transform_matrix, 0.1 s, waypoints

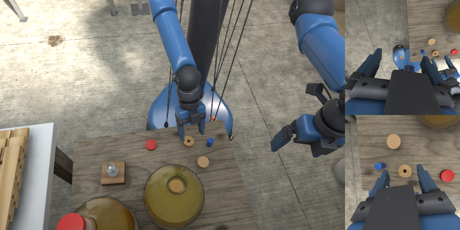R 448 -69 101, 40 15 -91, 37 -93 0, 66. L 577 165 315, 0 0 -100, -10 -99 0, 94. Base. Camera 788 -164 818, -50 3 -87, -2 100 5
right matrix: 0.840 0.371 0.396 0.448 0.337 -0.929 0.155 -0.069 0.425 0.004 -0.905 0.101; gripper: 0.066
left matrix: 0.995 -0.101 -0.004 0.577 -0.101 -0.995 0.000 0.165 -0.003 0.001 -1.000 0.315; gripper: 0.094
base: 0.000 0.000 0.000

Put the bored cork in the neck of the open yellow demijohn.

right matrix: 0.833 0.379 0.403 0.449 0.345 -0.925 0.158 -0.060 0.432 0.007 -0.902 0.093
left matrix: 0.995 -0.095 -0.001 0.577 -0.095 -0.995 0.005 0.165 -0.001 -0.005 -1.000 0.315
